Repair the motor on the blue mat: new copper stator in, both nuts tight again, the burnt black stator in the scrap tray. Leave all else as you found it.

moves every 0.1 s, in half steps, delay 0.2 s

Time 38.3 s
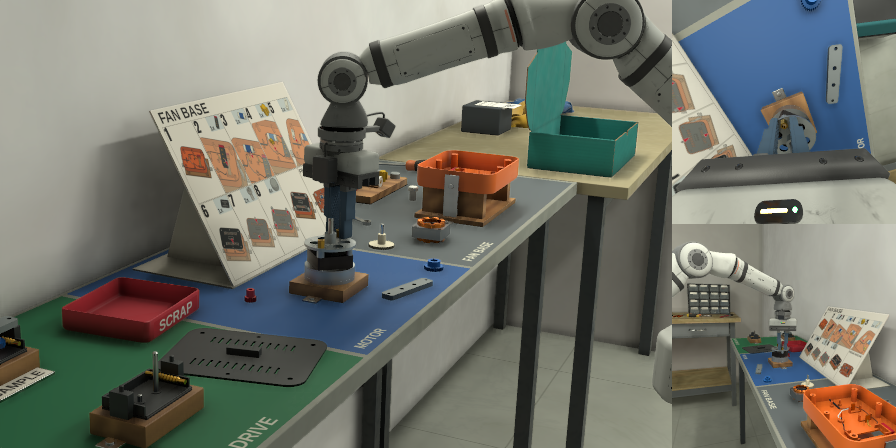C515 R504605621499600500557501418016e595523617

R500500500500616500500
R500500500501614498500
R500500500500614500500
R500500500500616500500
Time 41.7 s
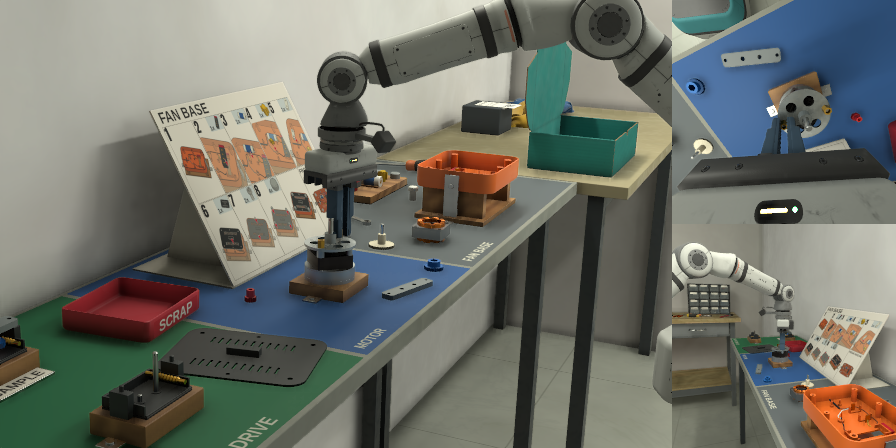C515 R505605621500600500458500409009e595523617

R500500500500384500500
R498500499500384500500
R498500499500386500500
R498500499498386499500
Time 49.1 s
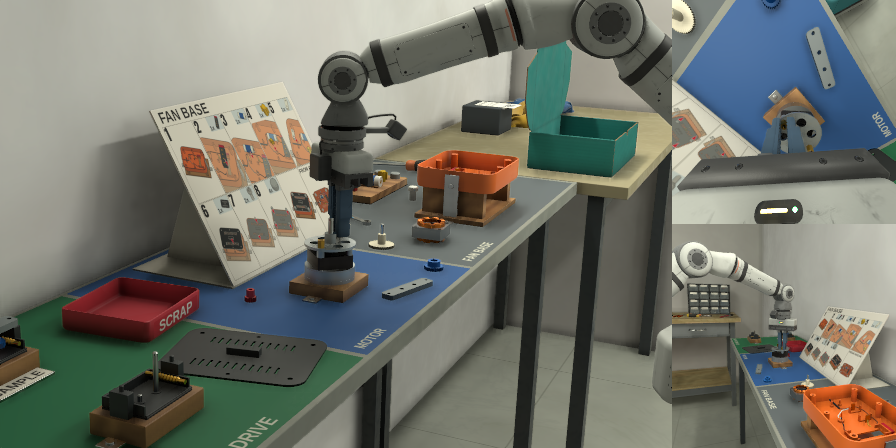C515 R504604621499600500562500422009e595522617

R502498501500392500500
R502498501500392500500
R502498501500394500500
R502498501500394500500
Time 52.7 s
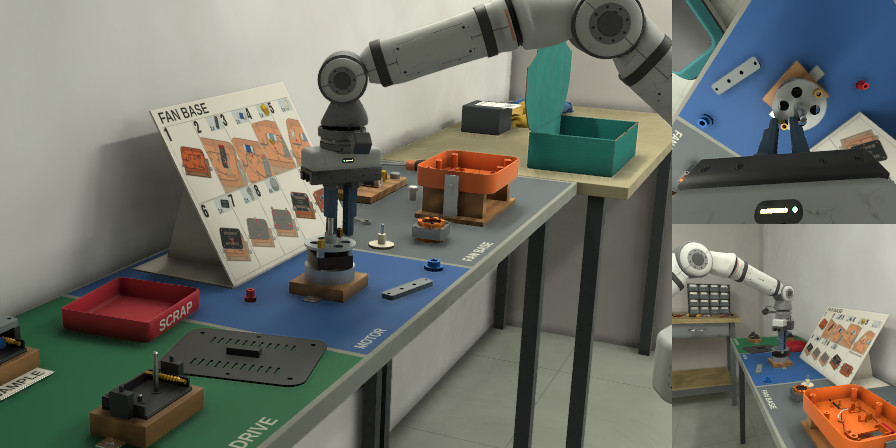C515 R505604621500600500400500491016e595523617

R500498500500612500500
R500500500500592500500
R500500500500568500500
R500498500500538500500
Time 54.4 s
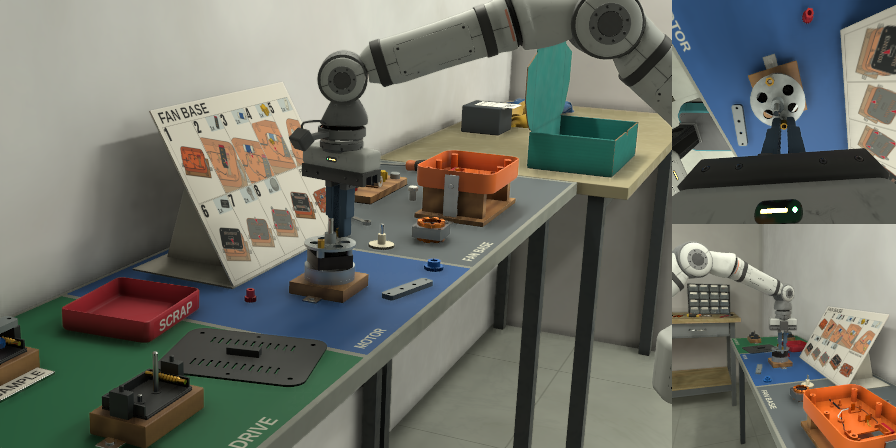C515 R504604621500600500409500541009e595522617

R500498500500384500500
R500498500500384500500
R502498501500384500500
R502498501500384500500
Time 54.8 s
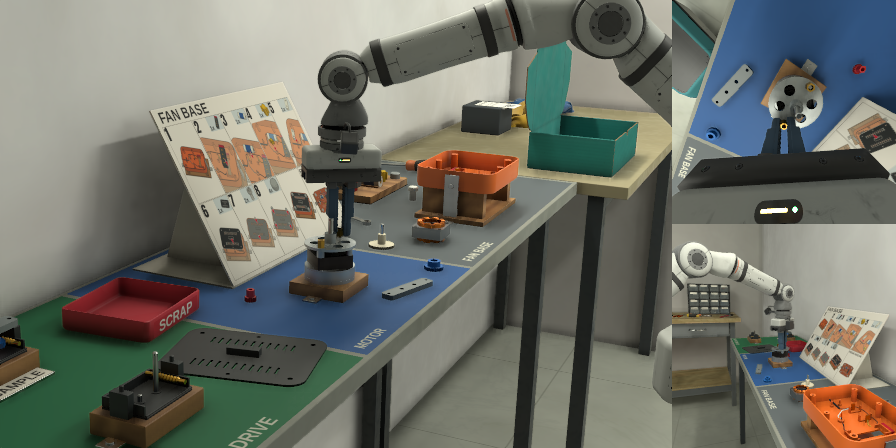C515 R504604621500600500413500451009e595522617

R502498501501386498500
R502498501500386500500
R502498501500384500500
R502498501501384498500
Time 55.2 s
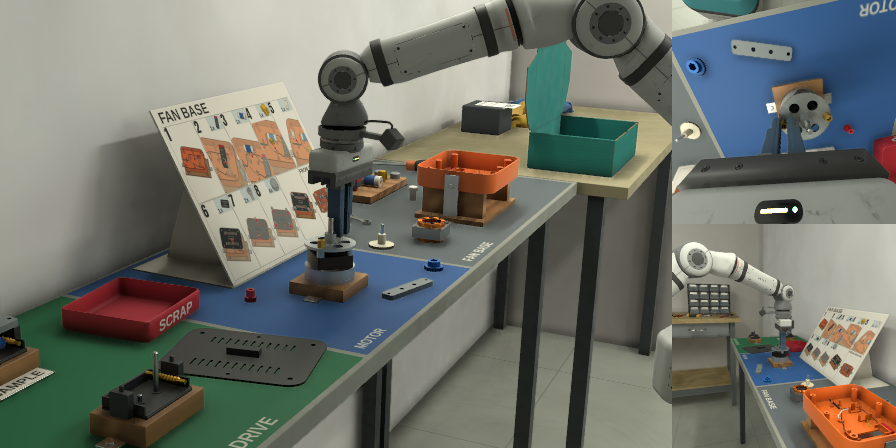C515 R504604621500600500468500405009e595522617

R502498501500384500500
R502498501500384500500
R502498501501386498500
R502498501500386500500
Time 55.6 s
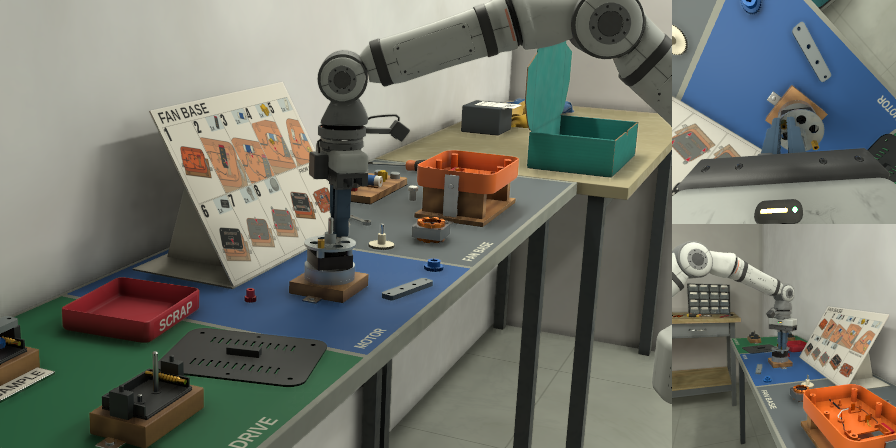C515 R504604621500600500549500413009e595522617

R502498501500384500500
R502498501500384500500
R502498501500384500500
R502498501500384500500
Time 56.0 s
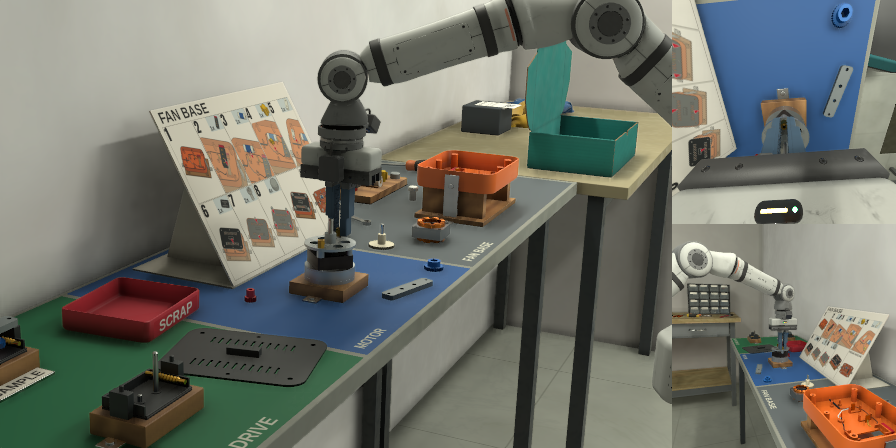C515 R504604621500600500599500488009e595522617

R502498501500384500500
R502498501500386500500
R502498501500390500500
R500498500500408500500
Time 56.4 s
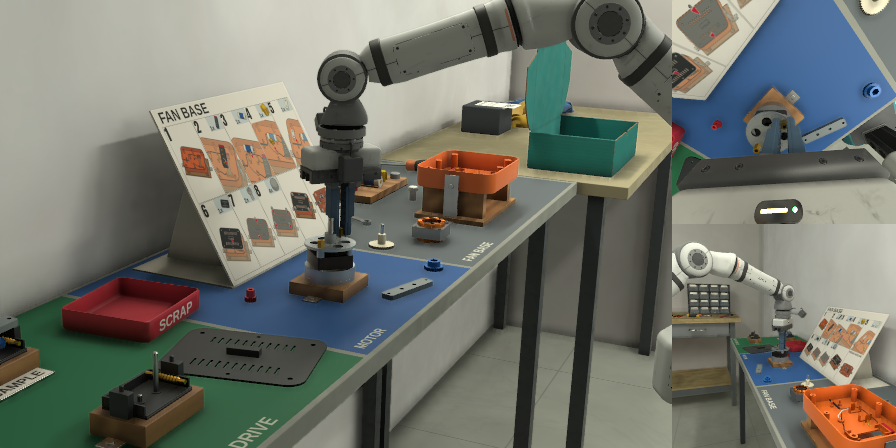C515 R504604621500600500581500558009e595522617

R500498500500432500510
R500498500500462500507
R500498500500486500500
hold
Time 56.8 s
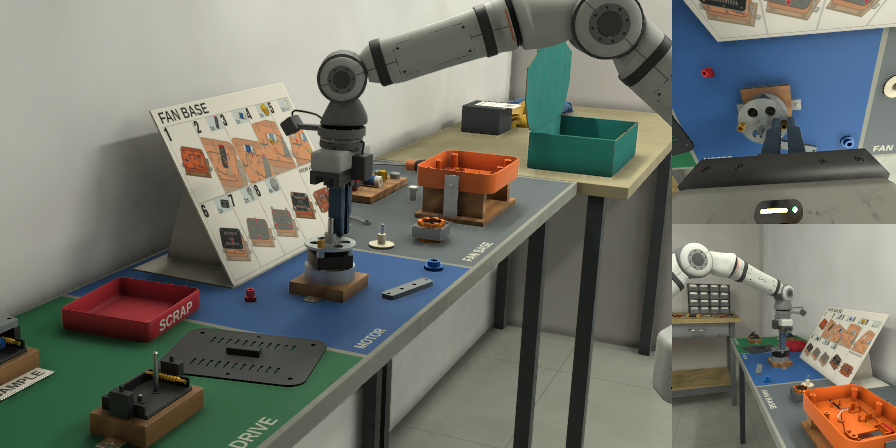C515 R504604621500600500533500594011e595523617

R500500500500508500500
R500500500500546500500
R500500500500588500500
R500500500500612500500
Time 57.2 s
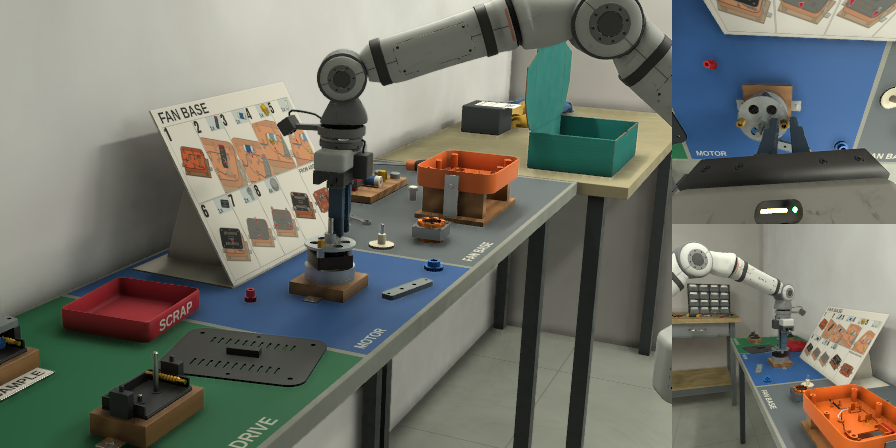C515 R504604621500600500537500593016e595523617

R502500501500616500500
R502500501500616500500
R501500498500614500500
R501500498500614500500
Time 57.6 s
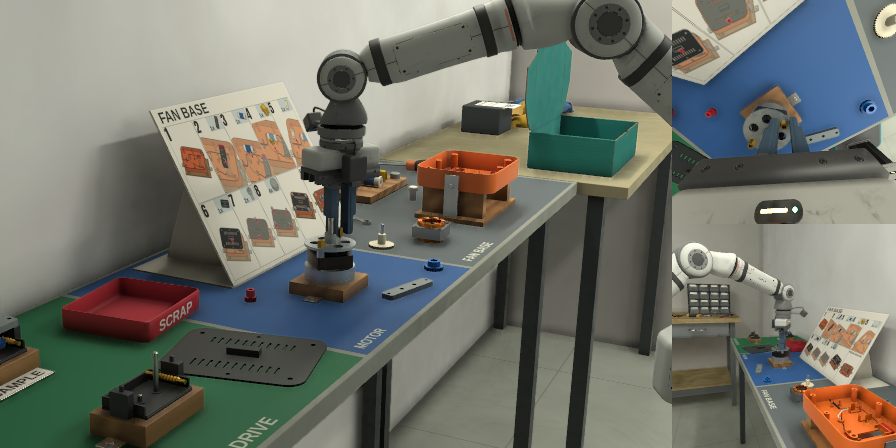C515 R505604622500600500592500539016e595522617

R500500500500616500500
R500498500501616498500
R500500500501616498500
R500500500500616500500
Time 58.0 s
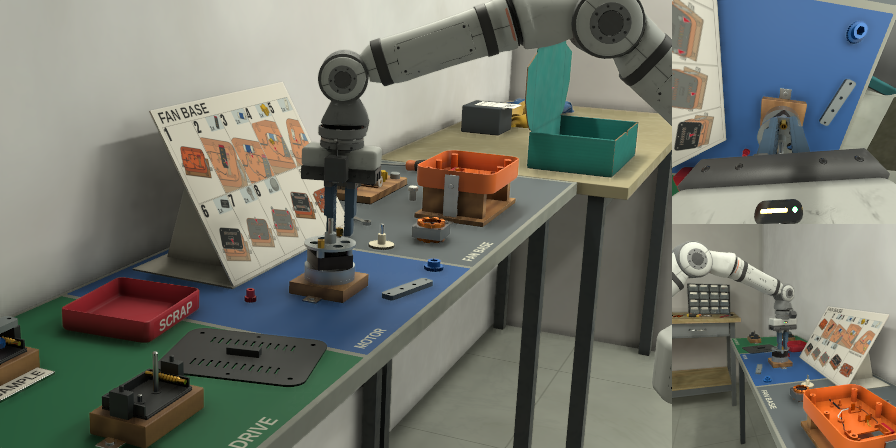C515 R505604622500600500591500457016e595522617

R500500500500616500500
R500498500500614500500
R500500500500614500500
R500498500500616500500
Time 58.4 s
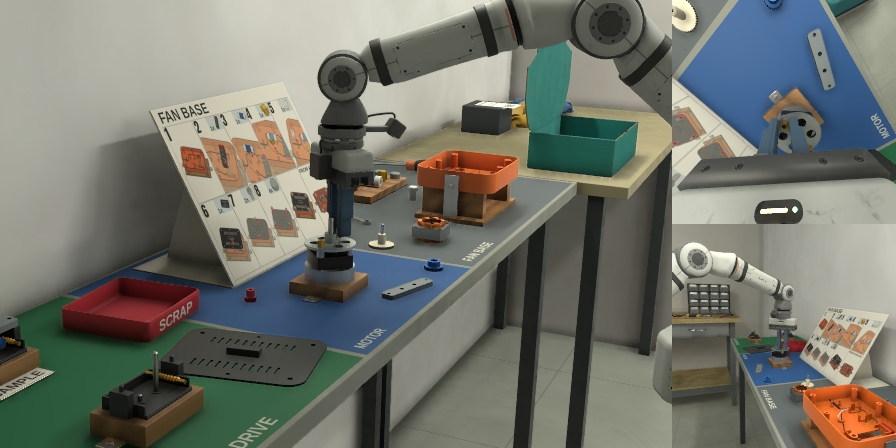C515 R504604622500600500529500404016e595523617

R500500500500616500500
R500500500500616500500
R501500498500614500500
R501498498500614500500
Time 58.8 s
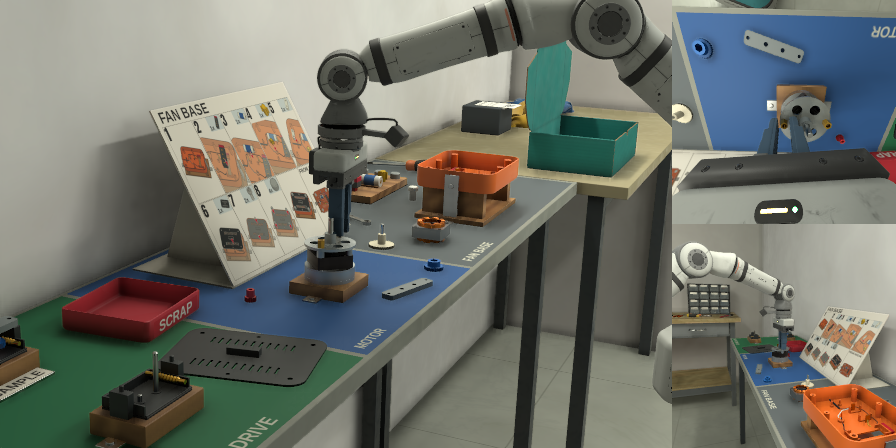C515 R504604622500600500448500414016e595523617

R500500500500616500500
R502500501500616500500
R502500501500616500500
R500498500500616500500
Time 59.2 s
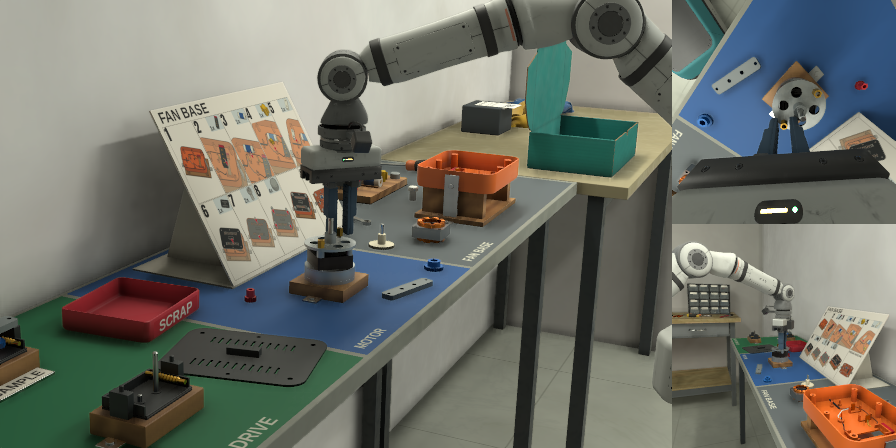C515 R504604621500600500402500481016e595522617

R500500500500612500500
R500500500500592500500
R500500500500568500500
R500498500500538500500
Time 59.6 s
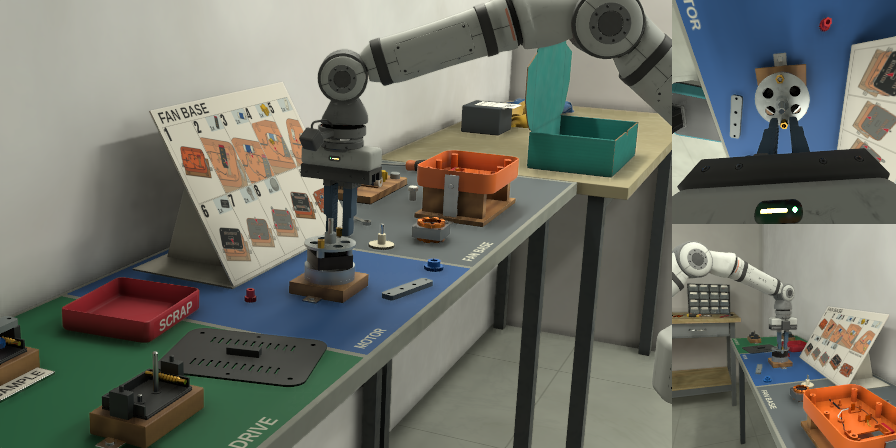C515 R505604622500600500419500558016e595522617

hold
hold
R500500500500498500485
hold
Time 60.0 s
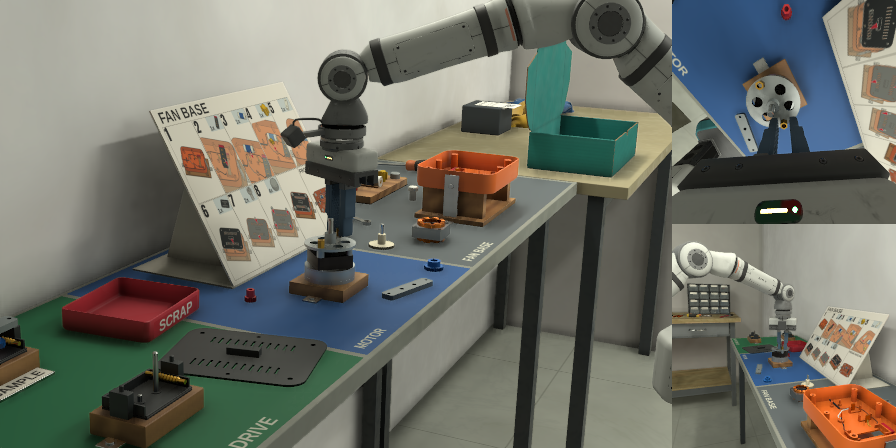C515 R505604622500600500434500576016e595522617

hold
hold
hold
hold
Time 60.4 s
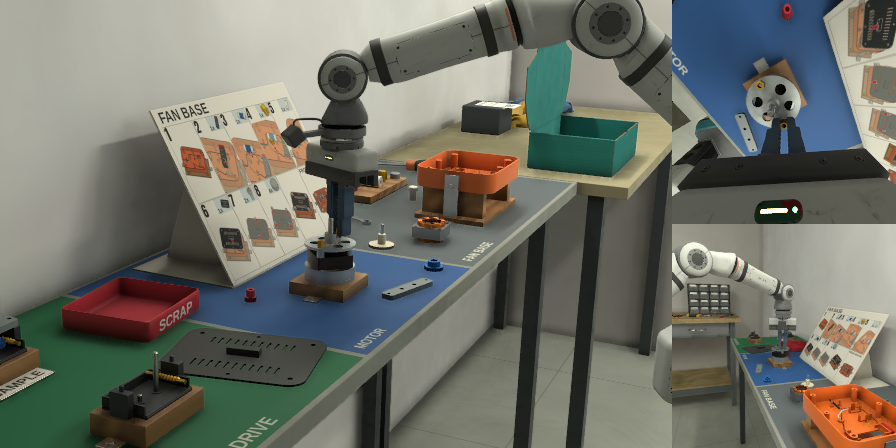C515 R505604621500600500434500575009e595522617

R500500500500454500500
R500500500500408500500
R500500500500386500500
R500500500500386500500
R500500500500386500500
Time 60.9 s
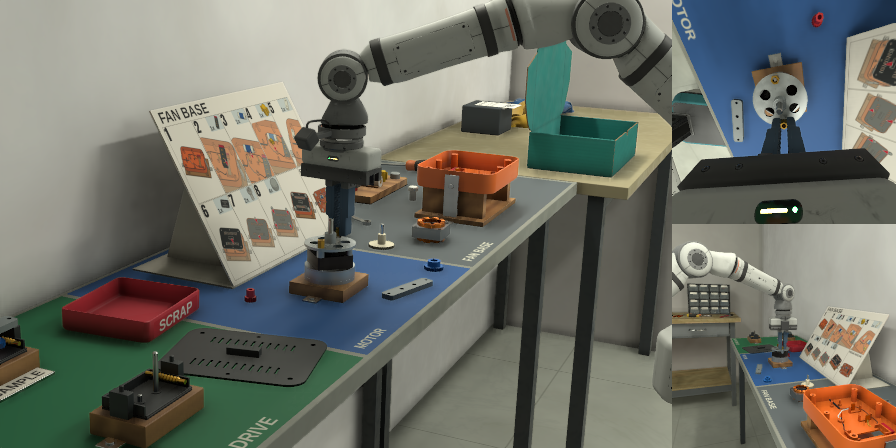C515 R504604622500600500405500532009e595522617

R501500498500384500500
R501500498500384500500
R501500498500384500500
R501500498500386500500
